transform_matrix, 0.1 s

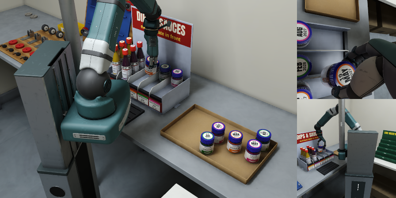R 184 481 213, -19 40 -89, 16 -89 -43, 48, tips 14 16 124, 24 79 125, 6 80 125. Base. Camera 390 -868 963, -14 80 -58, 99 15 -3
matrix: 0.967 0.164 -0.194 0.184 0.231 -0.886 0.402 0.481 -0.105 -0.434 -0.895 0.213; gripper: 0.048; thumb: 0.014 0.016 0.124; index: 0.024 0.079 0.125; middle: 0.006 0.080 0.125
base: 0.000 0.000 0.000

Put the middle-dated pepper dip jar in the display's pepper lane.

matrix: 0.993 0.064 -0.104 0.153 0.099 -0.916 0.388 0.502 -0.071 -0.396 -0.916 0.206; gripper: 0.033; thumb: 0.015 0.033 0.121; index: 0.023 0.070 0.124; middle: 0.006 0.069 0.123
